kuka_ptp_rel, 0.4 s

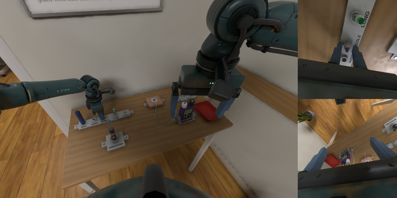R joints 107 39 -82 122 -69 98 -94, 334 -113 301, 0 0 -100, 0 100 0, 110. L joints 82 40 -105 75 -91 70 -32, 535 268 30, 0 1 -100, -93 -38 0, 26. Torso joints 408. Base. Camera 113 3 542, 74 2 -67, 3 -100 0

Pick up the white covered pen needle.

R: PTP_REL {A1 -0.19, A2 0.03, A3 -0.15, A4 0.13, A5 -0.26, A6 -0.17, A7 0.02}
L: PTP_REL {A1 -0.10, A2 -0.71, A3 -1.48, A4 -0.93, A5 0.64, A6 -1.41, A7 -0.23}
L: GRIP(23.2)
SET_torso({t1 1.8})
